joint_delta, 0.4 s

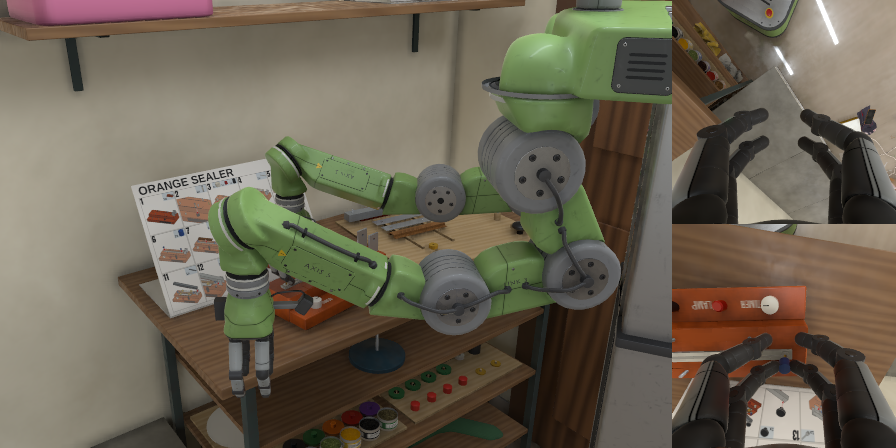R joints -18 13 58 36 128 138 76, 571 -43 101, 0 0 -100, 35 94 0, 24, tips 18 -20 147, 18 20 147, -18 13 147, -18 -13 147. L joints 25 -27 91 54 106 164 16, 423 360 144, 0 0 -100, -43 90 0, 35, tips 18 25 147, 18 -25 147, -18 -25 147, -18 25 147. Torso joints 689. Base. Camera -12 1027 716, 38 -84 -38, -91 -41 -1

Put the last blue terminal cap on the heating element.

R501502486506509487508500i500500500m500487494r500513494 L500500500500500500500501t500501500i500500500m500500500r500500500 B500500500
